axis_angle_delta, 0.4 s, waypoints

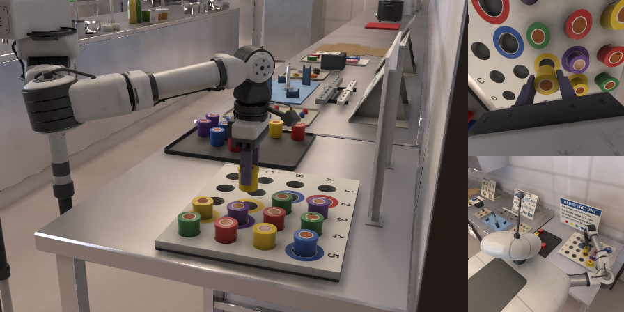R 742 -59 90, -1 1 -100, 2 -100 -1, 41. Base. Camera 1018 -999 487, -29 89 -34, 95 32 2

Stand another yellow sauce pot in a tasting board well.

position: 0.0 -0.2 -1.4; rotation: -0.65 -0.44 -0.63 0.5; gripper: 3.2
base: -0.1 0.0 0.0
